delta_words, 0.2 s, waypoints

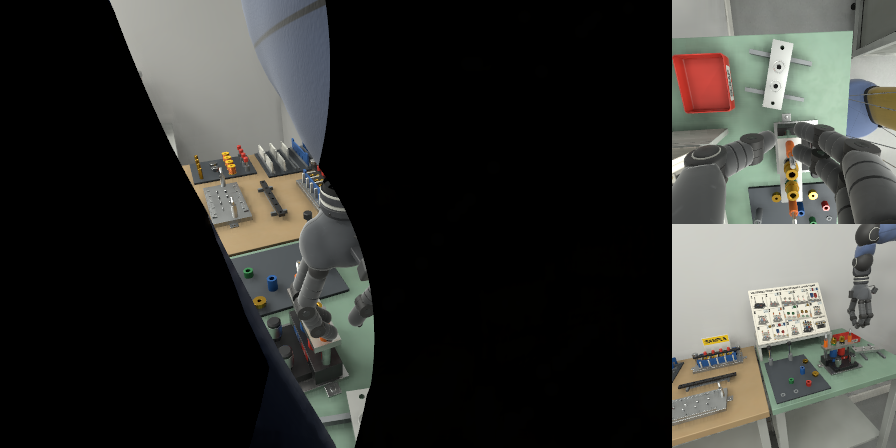R 1 403 400, -3 100 -1, -96 -3 -28, 21, tips 0 -21 175, 15 21 177, -15 22 177. Camera 1435, -1 53 85, 100 2 0

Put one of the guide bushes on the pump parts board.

R left 20 up 18 away 39 ccw 3 tipleft 1 open 6t500496501i500502501m500502501
